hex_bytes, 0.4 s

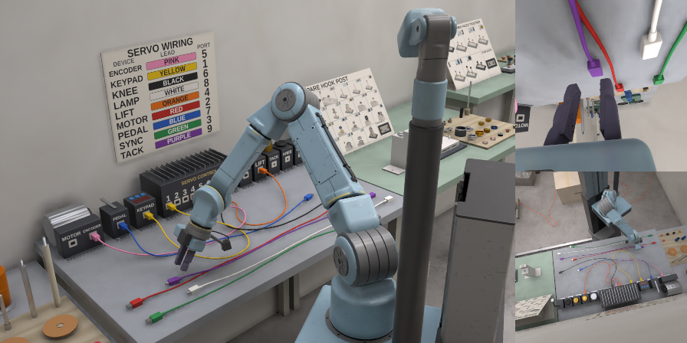R -223 854 1292, -42 87 -27, 54 1 -84, 25. Base. Camera 1705, -1 41 91, 100 3 0

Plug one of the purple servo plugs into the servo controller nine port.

7DA8049AE83C7FD871B62800800800
